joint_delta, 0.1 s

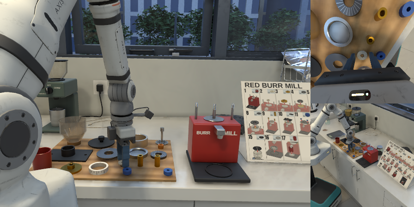R joints -52 34 123 0 22 51, 327 346 828, 1 1 -100, 3 -100 -1, 43. Torso joints 496. Base. Camera 154 -308 1158, 39 90 -21, 92 -39 2

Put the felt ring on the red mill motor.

R500500500500500500480 B500500500
